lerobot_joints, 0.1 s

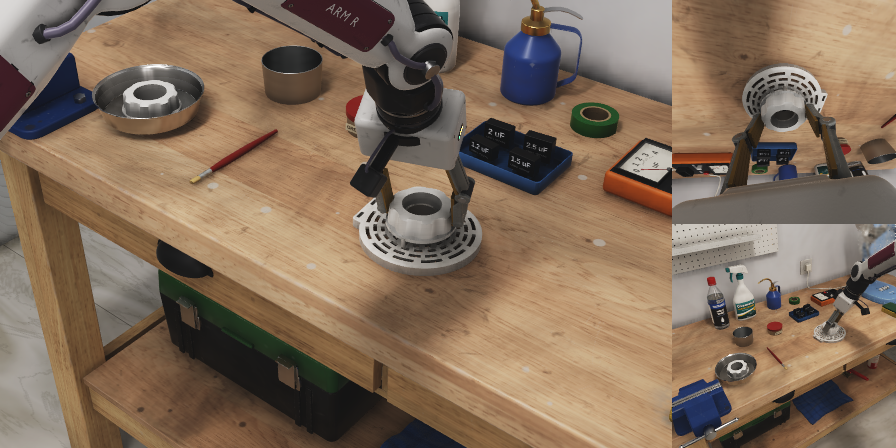R joints 7 50 78 20 32 -42, 735 -33 51, 38 14 -91, -34 94 0, 72. Camera -15 -525 685, 62 51 -60, 63 -78 0
{"j1.pos": 6.6, "j2.pos": 49.8, "j3.pos": 78.1, "j4.pos": 19.8, "j5.pos": 32.0, "j6.pos": -41.7, "grip.pos": 50}

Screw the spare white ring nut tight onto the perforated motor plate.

{"j1.pos": 4.0, "j2.pos": 49.6, "j3.pos": 80.6, "j4.pos": 8.6, "j5.pos": 27.1, "j6.pos": -17.0, "grip.pos": 44}
